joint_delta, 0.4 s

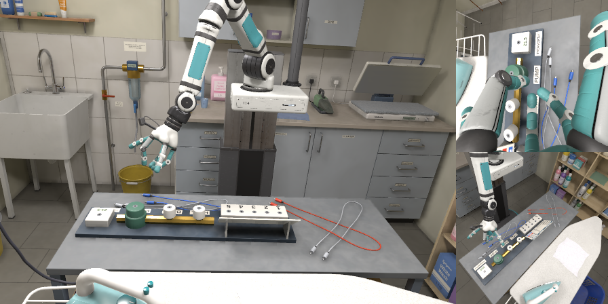R joints 41 36 120 40 -13 154, 472 -403 182, 32 -47 -82, -46 68 -57, 21, tips 0 -20 145, 112 -36 130, 10 14 145, -10 14 145, -112 -36 130. Torso joints 892. Base. Camera 1527 -186 706, -91 5 -40, 3 100 6

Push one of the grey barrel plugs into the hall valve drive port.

R507583453616437524505t500499502i501500499m502503501r498503501l499500499 B500500500
